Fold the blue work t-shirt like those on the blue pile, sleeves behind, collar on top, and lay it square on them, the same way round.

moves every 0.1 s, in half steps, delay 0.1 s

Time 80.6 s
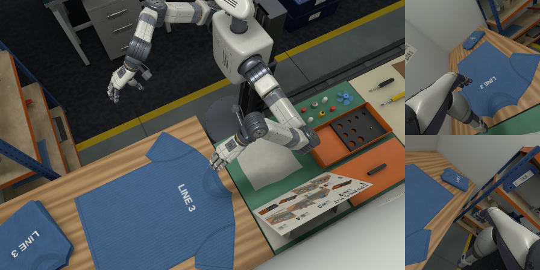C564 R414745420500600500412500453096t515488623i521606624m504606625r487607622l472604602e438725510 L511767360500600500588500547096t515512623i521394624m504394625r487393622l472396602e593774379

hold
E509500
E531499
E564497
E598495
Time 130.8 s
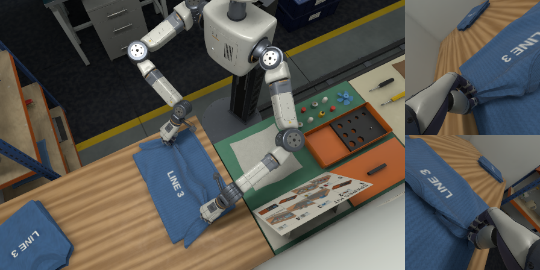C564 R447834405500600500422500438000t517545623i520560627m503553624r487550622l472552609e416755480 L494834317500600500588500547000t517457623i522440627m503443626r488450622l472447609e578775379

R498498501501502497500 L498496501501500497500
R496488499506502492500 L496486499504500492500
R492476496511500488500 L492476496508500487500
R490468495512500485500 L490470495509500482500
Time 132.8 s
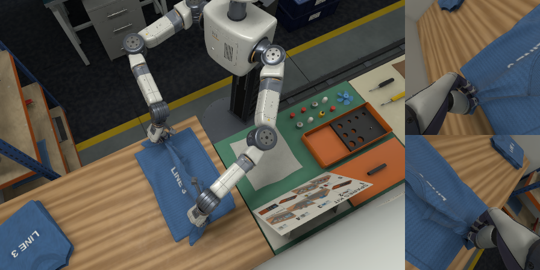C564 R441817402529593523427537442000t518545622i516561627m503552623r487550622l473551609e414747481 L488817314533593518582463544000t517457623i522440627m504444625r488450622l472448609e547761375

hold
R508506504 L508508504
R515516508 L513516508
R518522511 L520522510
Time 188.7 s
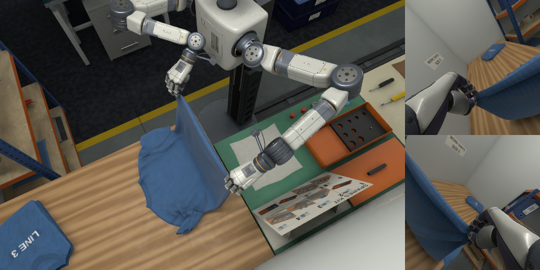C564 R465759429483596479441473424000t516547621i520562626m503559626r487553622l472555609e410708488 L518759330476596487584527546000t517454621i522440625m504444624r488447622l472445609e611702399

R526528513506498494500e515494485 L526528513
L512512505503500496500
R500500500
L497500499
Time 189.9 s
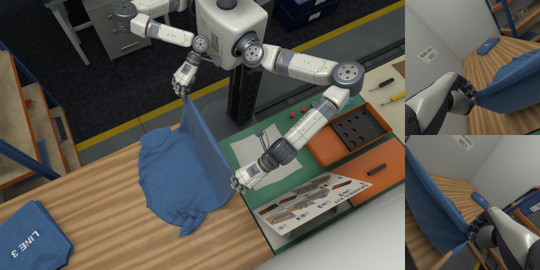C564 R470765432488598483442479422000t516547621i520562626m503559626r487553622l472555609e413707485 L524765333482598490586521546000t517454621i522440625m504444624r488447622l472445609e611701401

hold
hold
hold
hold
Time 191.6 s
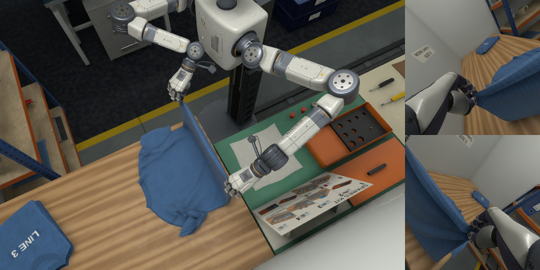C564 R464773429488598483442479422000t516547621i520562626m503559626r487553622l472555609e410711487 L517773330482598491586520546000t517454621i522440625m504444624r488447622l472445609e608703395

R459546479502504499500e487520514 L458546478499496498500
R458546478e486520517 L458546478
R455548477502504499500e486526517 L457548476501496497500
R457546476500504500500e487528514 L458546478502496499500
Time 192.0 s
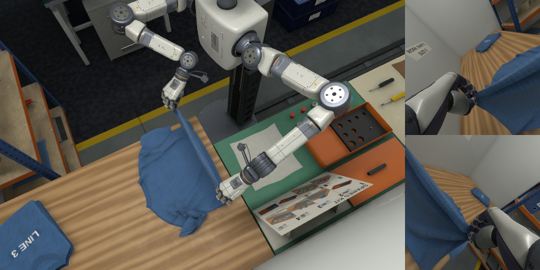C564 R456782425488598485440480423000t516547621i520562626m503559626r487553622l472555609e407715490 L509782326483598490585520548000t517454621i523440625m504444624r488447622l472445609e601707386

R458544478500504500500e491524509 L458544478500496500500
R459544479499504498500e493520508 L458544478500496500500
R458546478e491522512 L458546478499496498500
R458546478502504499500 L458548478499496498500
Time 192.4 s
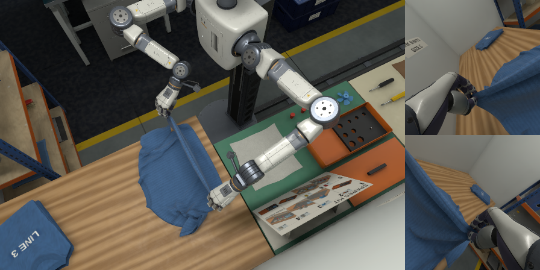C564 R447791420488598485437481424000t516547621i520562626m503559626r487553622l472555609e405720493 L501791321484598491584519551000t517454621i523440625m504444624r488447622l472445609e595717379

R456548478502504499500 L457548476499496498500
R457544476 L457542476500496500500
R458546478500504500500 L458546478502496499500
R458544478502504499500 L458544478
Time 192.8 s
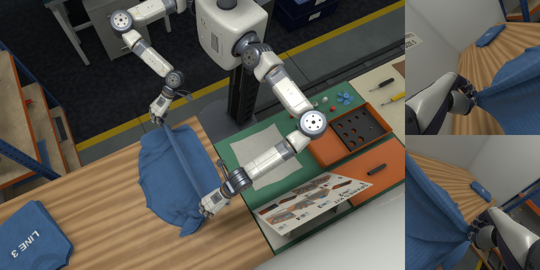C564 R437802415488598487435482426000t516547621i520562626m503559626r487553622l472555609e404728494 L491802316485598491583518553000t517454621i523440625m504444624r488447622l472445609e586734373

R461542478502504499500e502522499 L461542478499496498500
R462540480500504500500e502518499 L461540478499494498500
R464538481500506500500e504518495 L462538480
R463536482499506498500e506522494 L462538480502496499500
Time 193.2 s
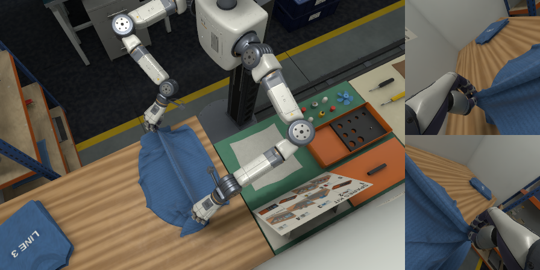C564 R431809411488599488433483427000t516547621i520562626m503559626r487553622l472555609e404731494 L484809312486599491581517556000t517454621i523440625m504444624r488447622l472445609e579742371

R462538480501506497500 L464538481501494497500
R462538480502506499500 L463538479
R462538480500506500500 L463538479499494498500
R463538479500506500500 L462538480
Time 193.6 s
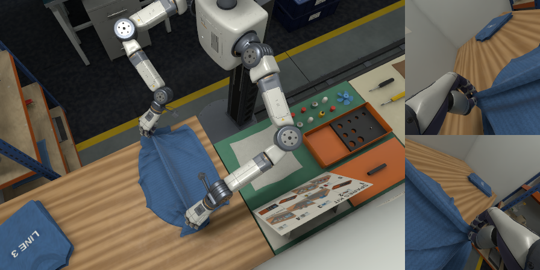C564 R423817407489599489430484430000t516547621i520562626m503559626r487553622l472555609e405735493 L477817308487599491580515558000t517454621i523440625m504444624r488447622l472445609e570751370

R463536479500506500500 L462536480500494500500
R463536479502506499500e509540500 L462536480500494500500
R462538480502506499500e510544501 L463538479
R463538482502506499500e513538495 L463538479501496497500
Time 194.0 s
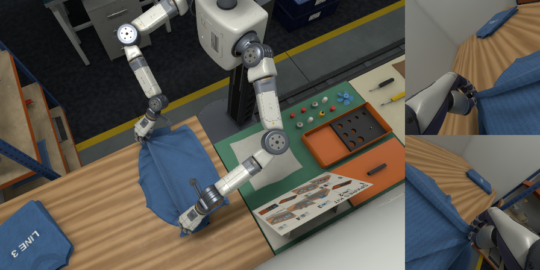C564 R415826403489599491427486433000t516547621i520562626m503559626r487553622l472555609e408744493 L468826304488599491578515561000t517454621i523441625m504444624r488447622l472445609e556760370

R462536480500506500500e515524490 L461538478501494497500
R463536479499506498500e517524486 L462538480
R468532483e515522490 L470532482500496500500
R475524488e511514491 L476522486
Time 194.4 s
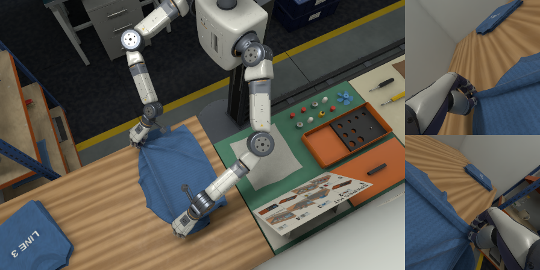C564 R408832399490599491425486436000t516547621i520562626m503559626r487553622l472555609e410748491 L462832300489599492576514563000t517454621i523441625m504444624r488447622l472445609e546763371

R480518488 L480518488
R481516490 L480518488
R481520490 L480520488
R479518491 L481520490
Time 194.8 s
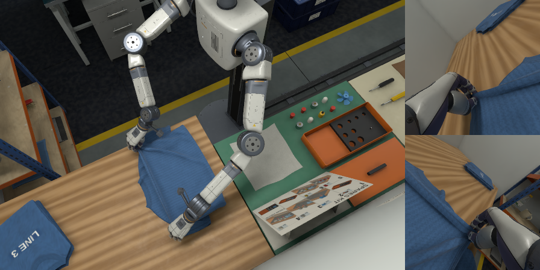C564 R404836397490599491424486436000t516547621i520562626m503559626r487553622l472555609e412751489 L458836298489599491576514564000t517454621i523441625m504444624r488447622l472445609e537765372

R486512492 L487510493
hold
hold
L500500500
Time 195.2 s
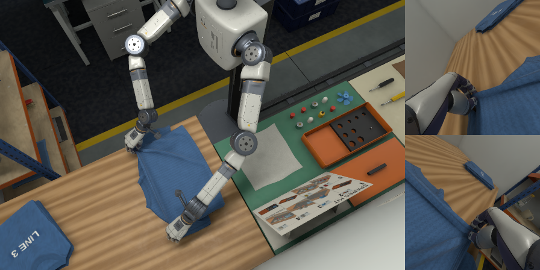C564 R402838396490599491424486436000t516547621i520562626m503559626r487553622l472555609e414753488 L455838297489599491576514564000t517454621i523441625m504444624r488447622l472445609e530766374

hold
hold
hold
hold
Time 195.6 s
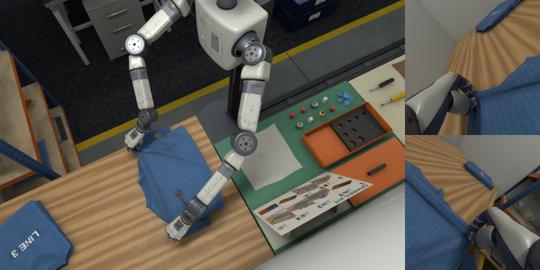C564 R402838396490599491424486436000t516547621i520562626m503559626r487553622l472555609e414753488 L455838297489599491576514564000t517454621i523441625m504444624r488447622l472445609e530766374

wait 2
R498502501t502520490i500480493m501492496 Lt502480490i498516493m500507497
Rt501507497i500488496m501497498r500505500l500505501 L499502498t500493497i498509497m500501499r500495500l500495501
R497504499t499490501i501498498m500503499r500507499l500508500 Lt499509502i498499499m500495500r500492500l499491500
Rt498483503i500503499m500505500r500507499l500510500 L499502498t498516503i499495500m500492501r500492499l500491500
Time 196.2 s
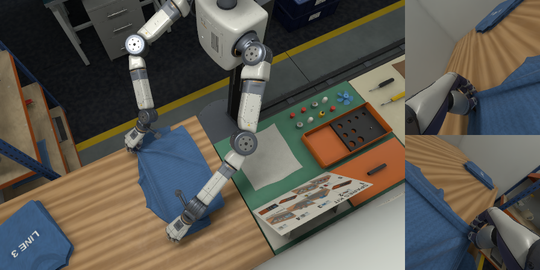C564 R402838396490599491424486436000t517547622i521562626m504559626r487554622l472556609e414753488 L455838297489599491576514564000t517455621i522441625m504443624r488446622l472444609e530766374

R497504499t498482503m500505500r500508500 L499502498t498517503m500493501r500493500l500493500
Rt499489502l501504500 Lt499510502r500495500
R499504498t500497500m500501500 L499502498t500503500m500499500
R499502498t500495500i500505500m500505500r500506500l500506500 Lt500504500i500495500m500495500r500494500l500494500
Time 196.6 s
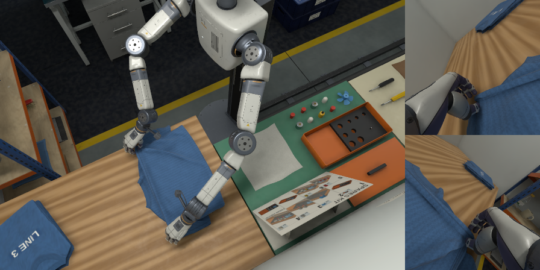C564 R401839396490599491424486436020t515529624i521564625m504564625r487564621l472566609e414753488 L455839296489599491575514564021t515471625i521436625m504435625r488436621l472434609e529766374

Rt500488500i500512500m500512500r500510500l500512500 Lt500512500i500487500m500488500r500489500l501488500
R498498501r500511500l500512500 Lt500511500i500489500r500489500l501489500
L499498498
R496498502
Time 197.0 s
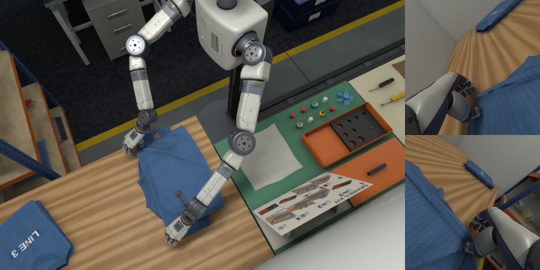C564 R401839396490599491424486436040t515519624i521574625m504575625r487574622l473577609e414753488 L455839296489599491575514564041t515481625i521425625m504425625r488426621l473423610e528766374

L499498498
R498498501 L499498498
R500498500 L501498497
R498498501 L501498497
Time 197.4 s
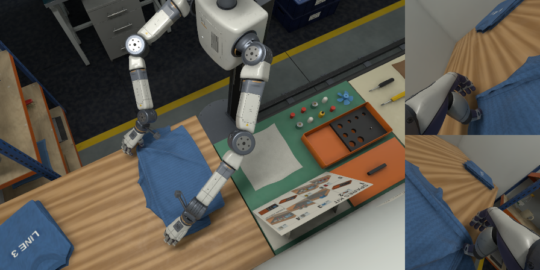C564 R400839396490599491424486436044t515517624i521576625m504577625r487577621l473579609e414753488 L455838296489599491576514564045t515483624i521424625m504423625r488423621l473421610e528766374

R498498501
R498494501 L499496498
R499480503 L502480495
R498462505 L504464491
